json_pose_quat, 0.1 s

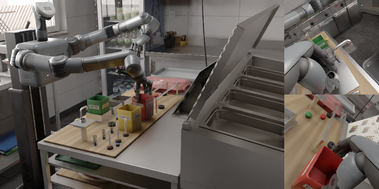R 714 -38 126, 0 1 -100, 13 99 1, 79, tips 16 -1 124, 28 95 125, 6 95 125, -13 40 59. L 513 289 274, -21 -2 -98, 13 99 -4, 15, tips 16 -32 123, 25 -61 124, 6 -65 124, -14 -42 56. Base. Camera 1389 -1451 649, -41 86 -31, 90 43 -2
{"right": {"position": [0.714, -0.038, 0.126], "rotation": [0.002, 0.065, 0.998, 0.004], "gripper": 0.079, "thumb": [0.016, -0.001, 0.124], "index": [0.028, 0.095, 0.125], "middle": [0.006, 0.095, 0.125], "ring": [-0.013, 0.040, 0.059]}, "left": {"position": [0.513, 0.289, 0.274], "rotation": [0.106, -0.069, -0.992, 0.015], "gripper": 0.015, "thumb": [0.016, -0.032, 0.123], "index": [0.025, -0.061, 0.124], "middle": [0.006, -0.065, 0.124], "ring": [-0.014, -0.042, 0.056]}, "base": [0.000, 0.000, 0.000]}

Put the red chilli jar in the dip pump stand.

{"right": {"position": [0.696, -0.037, 0.152], "rotation": [0.004, 0.058, 0.998, 0.011], "gripper": 0.064, "thumb": [0.018, 0.018, 0.125], "index": [0.027, 0.084, 0.126], "middle": [0.006, 0.085, 0.125], "ring": [-0.013, 0.041, 0.058]}, "left": {"position": [0.512, 0.289, 0.276], "gripper": 0.000, "thumb": [0.020, -0.060, 0.112], "index": [0.024, -0.048, 0.119], "middle": [0.006, -0.048, 0.116], "ring": [-0.013, -0.042, 0.056]}}
